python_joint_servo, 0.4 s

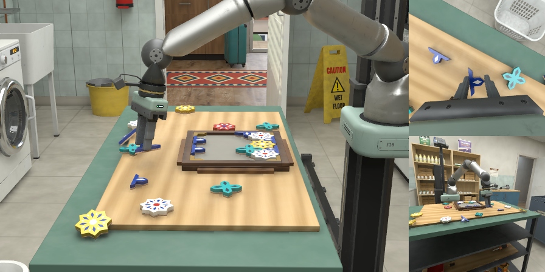R joints 63 55 -20 67 25 51 -30, 247 -670 75, 11 -17 -98, -85 -53 0, 34. Torso joints 510. Camera 1588 -479 529, -95 -3 -31, -3 100 -1
arm.servo_j([1.103, 0.954, -0.350, 1.161, 0.435, 0.897, -0.522])
arm.gripper.move(0.034)
torso.move(0.510)

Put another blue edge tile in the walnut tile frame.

arm.servo_j([0.898, 0.755, -0.464, 1.599, 0.475, 0.696, -0.307])
arm.gripper.move(0.000)
